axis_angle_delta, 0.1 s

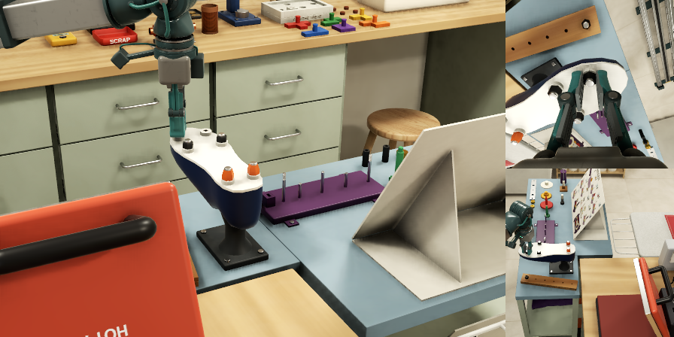R 644 -510 171, 0 0 -100, 44 90 0, 15. Base. Camera 215 -1620 667, 41 80 -44, 89 -46 1

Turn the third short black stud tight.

rotation: -0.16 0.15 0.98 0.1; gripper: 2.6
base: 0.0 0.0 0.0
